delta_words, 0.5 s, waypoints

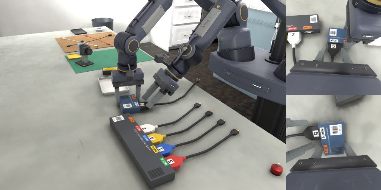R -51 471 793, 0 100 -1, -97 0 -24, 65. L 24 454 763, -65 74 -17, -25 0 97, 49. Camera 488, 1 49 87, 100 -1 0

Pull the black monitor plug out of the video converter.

R right 0 tipaway 0 close 20 L left 13 down 14 near 4 tipaway 0
